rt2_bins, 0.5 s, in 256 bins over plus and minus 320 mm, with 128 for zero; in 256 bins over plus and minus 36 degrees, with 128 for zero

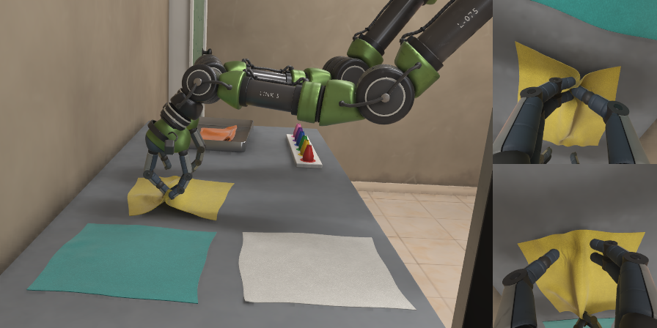R 700 -115 47, -2 0 -100, -100 6 2, 46, tips 0 -32 146, 12 30 146, -12 31 147. L 708 80 45, -1 0 -100, 100 5 -1, 0, tips 0 4 141, 12 -7 144, -12 -7 144. Base. Camera 600 1062 397, -5 -96 -28, -100 4 5

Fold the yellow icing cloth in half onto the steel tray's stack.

0 128 128 128 128 127 129 166 128 129 128 128 127 128 128 127 128 128 128 129 128 128 128 255 128 128 128 128 128 128 128 128 128 128 128 128
